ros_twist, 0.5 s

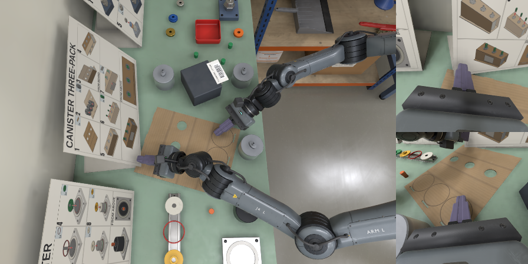R 622 218 20, 48 71 -52, 83 -56 0, 0. L 812 419 47, 86 20 -46, 22 -97 0, 0. Base. Camera 580 548 954, 11 -30 -95, -91 -40 3

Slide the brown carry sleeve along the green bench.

right_twist: {linear: {x: 0.000, y: -0.001, z: -0.005}, angular: {x: 0.00, y: 0.00, z: 0.00}}
right_gripper: {position: 0.000}
left_twist: {linear: {x: 0.035, y: 0.011, z: -0.014}, angular: {x: 0.00, y: 0.00, z: 0.00}}
left_gripper: {position: 0.000}
cmd_vel: {linear: {x: 0.000, y: 0.000}, angular: {z: 0.000}}
